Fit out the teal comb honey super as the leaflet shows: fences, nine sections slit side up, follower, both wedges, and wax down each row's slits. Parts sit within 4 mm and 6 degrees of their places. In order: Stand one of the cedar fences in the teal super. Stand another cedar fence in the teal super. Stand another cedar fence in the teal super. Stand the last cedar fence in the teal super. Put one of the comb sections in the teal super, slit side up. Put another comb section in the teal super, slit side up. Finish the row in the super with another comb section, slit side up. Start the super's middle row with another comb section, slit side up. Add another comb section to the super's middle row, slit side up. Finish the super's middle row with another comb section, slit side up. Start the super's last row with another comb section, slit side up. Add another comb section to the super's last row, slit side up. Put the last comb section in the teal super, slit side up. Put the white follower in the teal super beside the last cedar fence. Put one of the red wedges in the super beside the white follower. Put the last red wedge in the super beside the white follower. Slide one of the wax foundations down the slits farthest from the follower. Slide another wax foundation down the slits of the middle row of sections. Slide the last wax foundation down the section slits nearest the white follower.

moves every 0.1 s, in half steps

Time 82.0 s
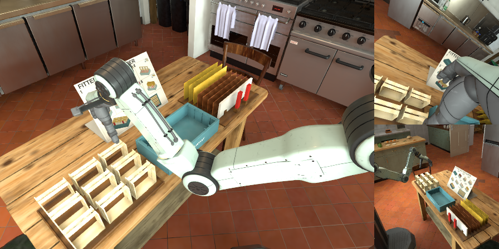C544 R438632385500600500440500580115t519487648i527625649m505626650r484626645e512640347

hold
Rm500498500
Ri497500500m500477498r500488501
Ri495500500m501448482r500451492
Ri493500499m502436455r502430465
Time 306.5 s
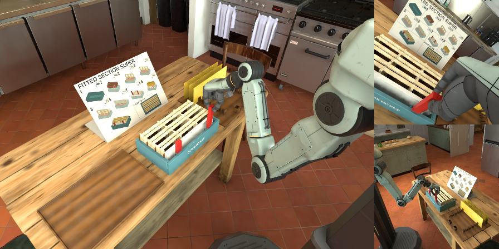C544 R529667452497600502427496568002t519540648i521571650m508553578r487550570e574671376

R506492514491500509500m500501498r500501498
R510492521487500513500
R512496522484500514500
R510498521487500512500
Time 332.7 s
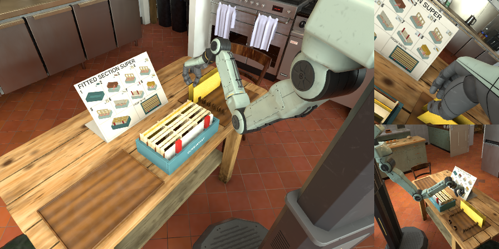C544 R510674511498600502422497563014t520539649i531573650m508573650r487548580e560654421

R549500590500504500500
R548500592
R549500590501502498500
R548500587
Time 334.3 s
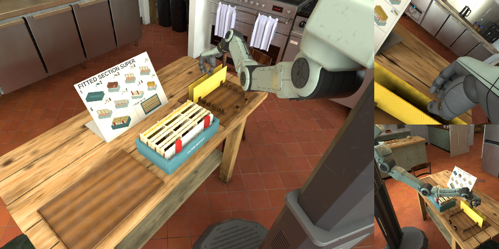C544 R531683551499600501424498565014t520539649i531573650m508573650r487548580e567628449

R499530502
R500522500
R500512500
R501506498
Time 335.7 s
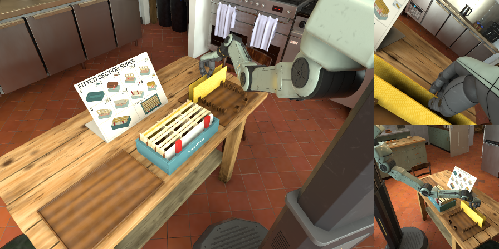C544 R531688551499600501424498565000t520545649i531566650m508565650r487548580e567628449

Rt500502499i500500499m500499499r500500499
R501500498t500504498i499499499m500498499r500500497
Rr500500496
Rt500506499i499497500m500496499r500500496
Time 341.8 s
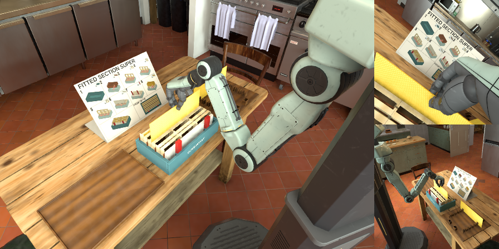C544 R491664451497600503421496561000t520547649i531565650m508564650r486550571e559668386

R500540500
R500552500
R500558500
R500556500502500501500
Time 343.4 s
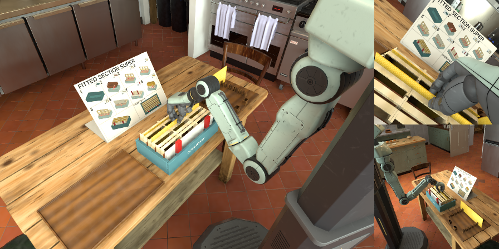C544 R491684450497600503421496561001t520545649i531566650m508565650r486550571e567671377

Rt500499500i500502500m500501500
Rt500497500i500503500m500503500
Rt500494500i500506500m500508500r500499504
Rt500494499i500507500m500508500r500499506
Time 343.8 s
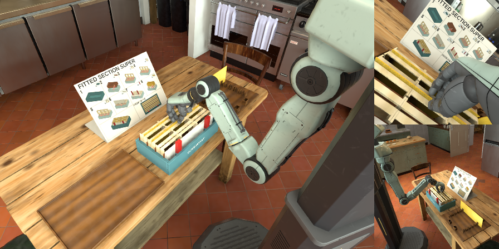C544 R491684450497600503421496561010t519541649i531570650m508570650r487550573e567671377

Rm500506500r500499506
Rr500499504
Rr500499503
hold
hold
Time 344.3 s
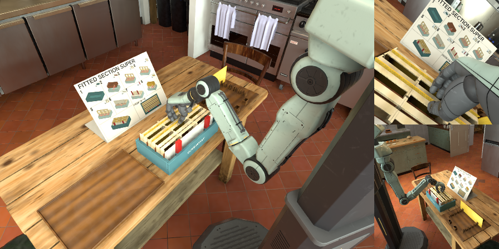C544 R491684451497600503421496561016t519538648i531574650m508574650r487548579e567671377

R500486500t500501500i500499500m500499500
R501472503t500503499m500498499r500500499
R508458520t500501500m500499500r500501500
R519456539r500500501
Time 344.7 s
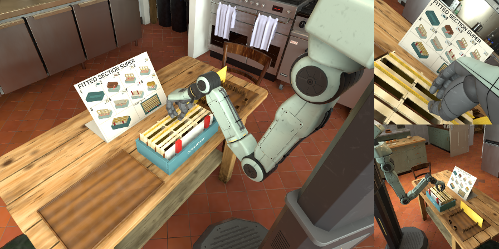C544 R492678452497600503421495561013t520540648i531573650m508573650r487548579e565670380

R533468564r500500501
R542484584498502499500
R545494592
R545498592
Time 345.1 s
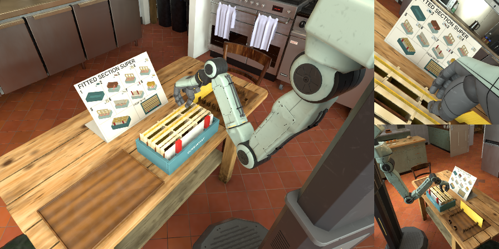C544 R500674469497600502421496562014t519539648i531573650m508573650r487548580e562668392

R545500592501502498500
R547500593
R547500593500502500500
R545500592500502500500
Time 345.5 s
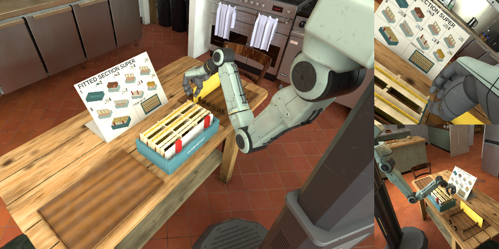C544 R510674489497600502422497562014t519539648i531573650m508573650r487548580e563663405

R545498592501502498500
R545498592501502498500
R545498592
R545500592501504498500
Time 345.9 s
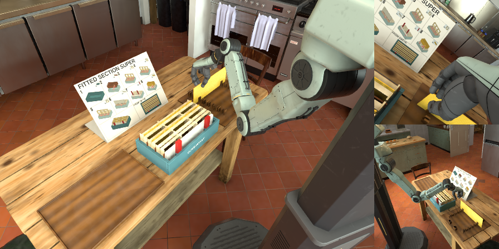C544 R520674510498600501422498563014t519539648i531573650m508573650r487548580e564656420

R545500592
R545500592
R545502592
R546506591
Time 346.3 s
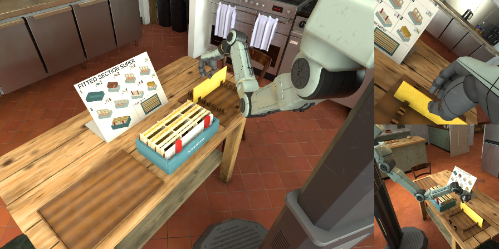C544 R529674528499600500423499564014t519539648i531573650m508573650r487548580e568645434

R539516578
R532524565
R519528541503502499500
R508526520
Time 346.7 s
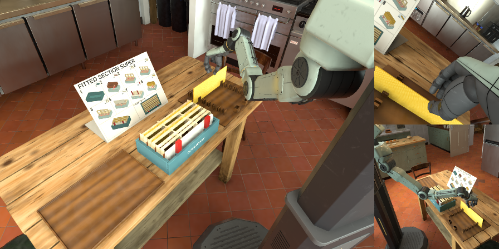C544 R538679545499600500424499565014t519539648i531573650m508573650r487548580e571635444

R500518504
hold
hold
R498500499500500500500
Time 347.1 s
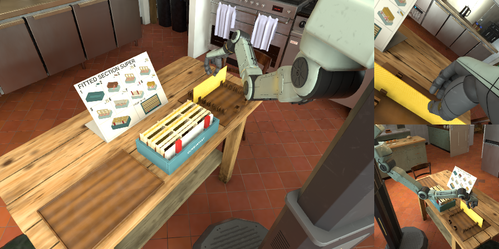C544 R538681545499600501424498565014t519539648i531573650m508573650r487548580e571635444

hold
R499502502
R499510502
R497520501
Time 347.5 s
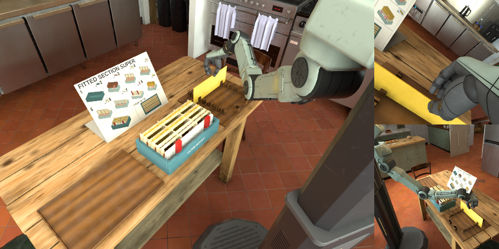C544 R538682546499600501424499565014t519539648i531573650m508573650r487548580e571635444

R497530501
R499530502
R500522500
R500512500
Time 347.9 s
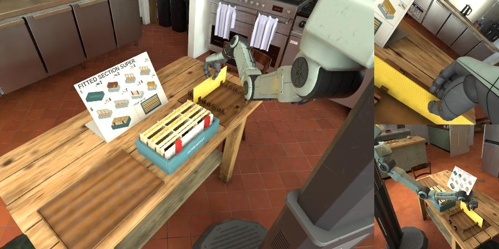C544 R538688546499600501424499565014t519539648i531573650m508573650r487548580e571635444

R501506498
hold
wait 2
Rt500503500i500497500m500496500
Rt500504500i500495500m500494500
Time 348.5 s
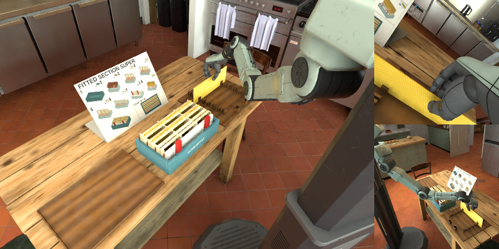C544 R538688546499600501424499565013t519540648i531573650m508572650r487548580e571635444

R501500498t500504500i500495500
Rt500504500i500495500m500494499
Rt500504500i500495500m500494500
Rt500504500i500495500
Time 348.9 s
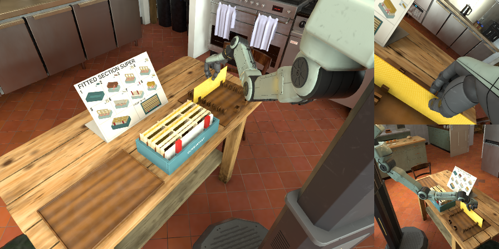C544 R538688546499600501424499565001t520545649i531566650m508564650r487548580e571636444

Rt499500500i500497500m500499500
Rt500503499i499499499m500499498r500500498
Rt500505498m500498498r500500496
Rt501507498i499498499m500497498
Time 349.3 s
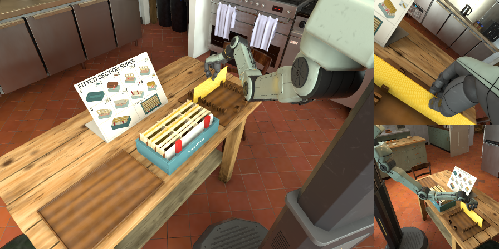C544 R538688546499600501424499565000t519546648i530564650m508564650r487549578e571636444

Rt501505499r500500496
Rr500500497
R501498498r500500497
Rr500501497
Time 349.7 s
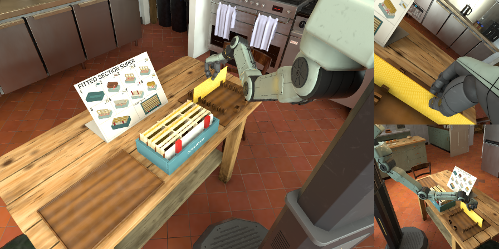C544 R538688546499600501424498565000t520546649i530564650m509564650r487549574e571636444

hold
R500500500
hold
hold
R500484500
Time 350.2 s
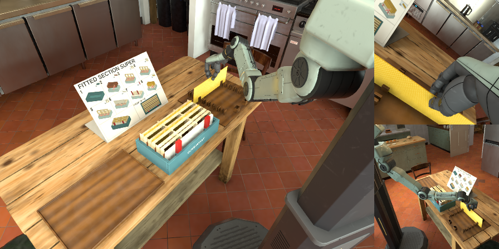C544 R538688545499600501424499565000t520546649i530564650m509564650r487550572e571636444

R500464500
R500438500
R500418500
R499402497
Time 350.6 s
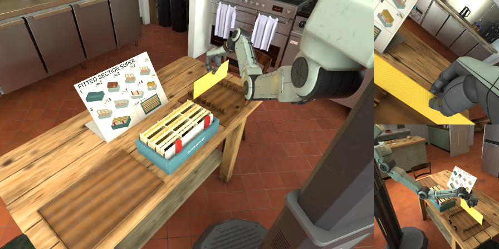C544 R538676546499600501424498565000t520546649i530564650m509564649r487550572e571635445

R495398488
R487416464
R477440439
R468466417
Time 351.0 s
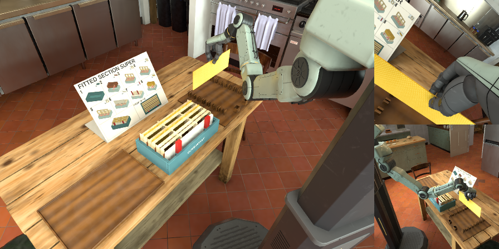C544 R536659540499600502424498565000t520546649i530564650m509564649r487550572e569636443

R464484403499500502500
R461498395
R462502393
R462502393499500502500
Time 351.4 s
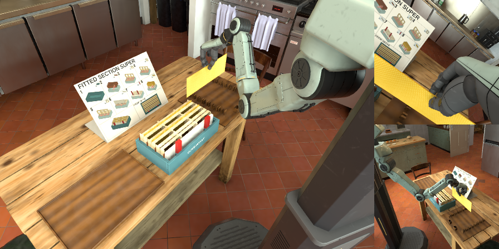C544 R527655516498600503424497565000t520546649i530564650m509564649r487550572e566649430

R462502393
R460502392
R460502394
R461502395500498500500
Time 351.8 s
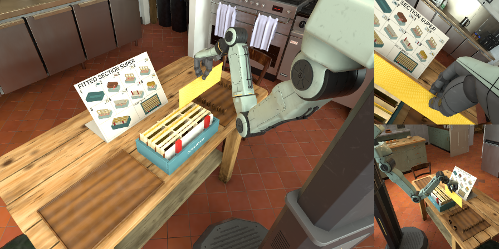C544 R519655493497600504424495565000t520546649i530564650m509564649r487550572e563658415

R462502393
R462502393t500505498m499497499r500501499
R460502394497500501500
R460502394499500502500
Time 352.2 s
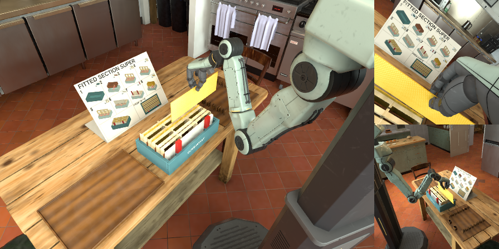C544 R511655470497600505424494565000t520546648i530564650m508563650r487550571e561665400

R461502395
R463502400
R467504409
R476510432
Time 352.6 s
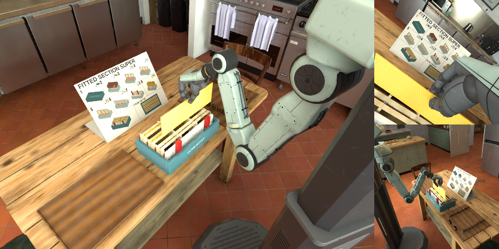C544 R503656449496600505424494565000t519546648i530564650m508563650r487550571e561668387

R483516458
R492512480
R499506493499498502500
hold
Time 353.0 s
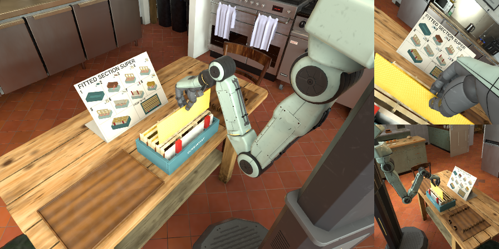C544 R501658443496600505424494565000t519546648i530564650m508563650r487550571e563670382

R500500500
hold
hold
R500500500499498502500
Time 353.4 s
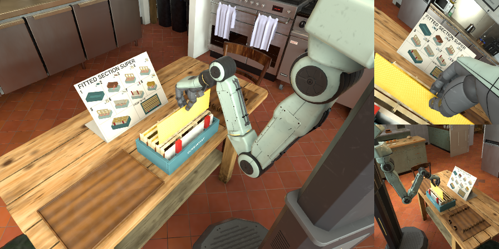C544 R501658442496600505424494564000t519546648i530564650m508563650r487550571e563670382

R500504500499496502500
R502510501499496502500
R502512501499496502500
R500512500
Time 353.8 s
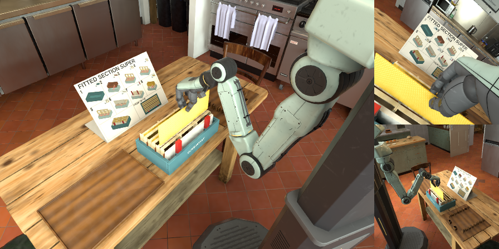C544 R501660443494600504422493562000t519546648i530564650m508563650r487550571e564670381

R500508500500498500500
hold
hold
R500502500
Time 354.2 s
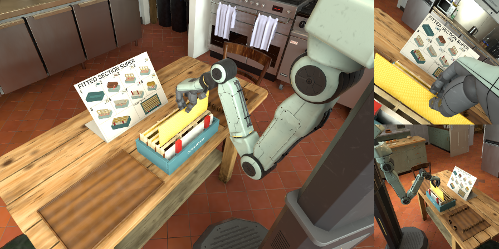C544 R501661443494600504421493561000t519546648i530564650m508563650r487550571e565670380

R500506500
R500508500
R500508500
R500512500
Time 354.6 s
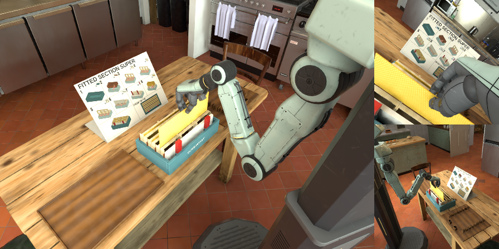C544 R501663443494600504421493561000t519546648i530564650m508563650r487550571e566670379

R500514500
hold
R500502500
Rt499505498
hold
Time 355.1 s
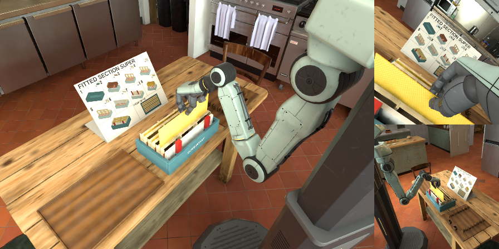C544 R500664443494600504421493561000t519546648i530564650m508563650r487550571e567671378

R502502501
R503510499
R501522498499500502500
R498538499
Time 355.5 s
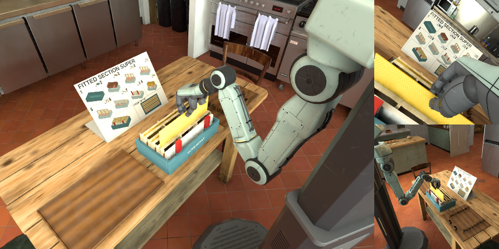C544 R501667443494600504421493561000t519546648i530564650m508563650r487550571e568671376

R500552500
R500558500
R500556500
R500544500
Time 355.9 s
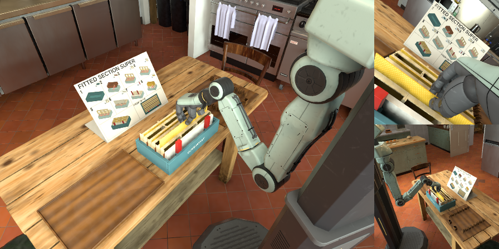C544 R501680443494600503421493561000t519546648i530564650m508563650r487550571e574672369

R501530498
R501518498
R500510500
R500504500
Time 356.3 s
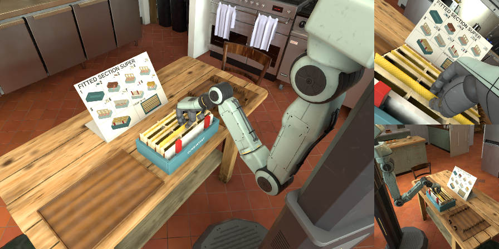C544 R501684443493600503421493561000t519546648i530564650m508563650r487550571e576672366

hold
R500500500
hold
Rt500504499i500499499
Rt500501500i500499500m500499500
Rt500499500i500501500m500501500
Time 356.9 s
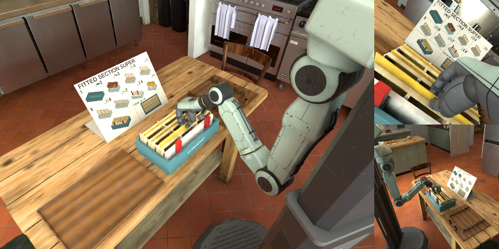C544 R501684443493600503421493561000t519546648i530564650m508563650r487550571e576672366

hold
Rt500499500i500501500m500501500
Rt500499500i500501500m500501500
Rt500496500i500503500m500503500
Rt500491500i500508500m500509500r500499503
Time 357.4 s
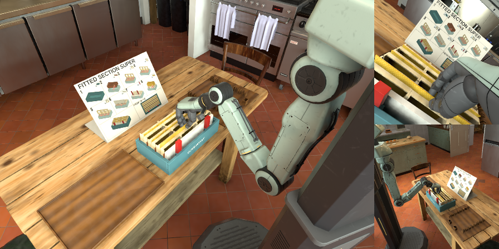C544 R501684443493600503421493561002t519544648i530566650m508565650r487550571e576672366

Rt500490500i500508500r500498505
Rt501491500m500506500r500499506
Rt501498501r500499505
Rt500503501r500500504
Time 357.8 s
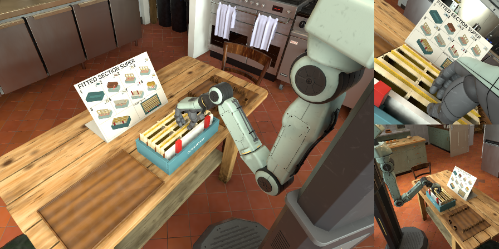C544 R501684443493600503421493561021t520534648i530574650m508574650r487549577e576672366

hold
Rt500503500
hold
R500498500t500499500i500502500m500502500
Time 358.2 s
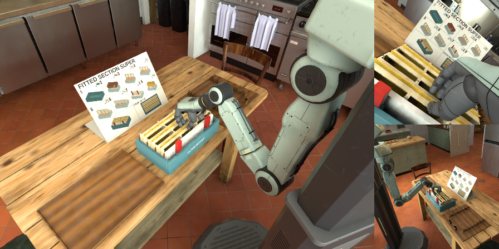C544 R501684443493600503421493561017t519538649i530574650m508574650r487549579e576672366

R500486500t500495500i500505500m500506500
R501468503t500492500i500508500m500509500
R506448510t500492500i500508500m500508500
R516434522
